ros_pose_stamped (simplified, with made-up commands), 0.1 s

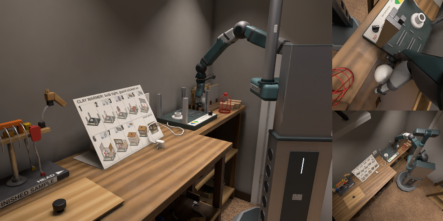R 434 417 77, 44 -41 -80, -59 54 -60, 79, tips 15 0 125, 21 94 125, 4 94 125. Base. Camera -1246 591 471, 96 5 -27, 6 -100 0
pose: {position: {x: 0.4341, y: 0.4167, z: 0.0771}, orientation: {x: -0.381, y: 0.869, z: -0.290, w: 0.128}}
gripper: {position: 0.0794}
thumb: {thumb_x: 0.0150, thumb_y: -0.0002, thumb_z: 0.1247}
index: {index_x: 0.0208, index_y: 0.0940, index_z: 0.1253}
middle: {middle_x: 0.0041, middle_y: 0.0943, middle_z: 0.1253}
base: {forward: 0.0000, left: 0.0000, turn_left: 0.000}

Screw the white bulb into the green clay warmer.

pose: {position: {x: 0.4340, y: 0.4167, z: 0.0773}, orientation: {x: -0.381, y: 0.868, z: -0.290, w: 0.128}}
gripper: {position: 0.0721}
thumb: {thumb_x: 0.0150, thumb_y: 0.0028, thumb_z: 0.1247}
index: {index_x: 0.0208, index_y: 0.0891, index_z: 0.1253}
middle: {middle_x: 0.0041, middle_y: 0.0892, middle_z: 0.1253}
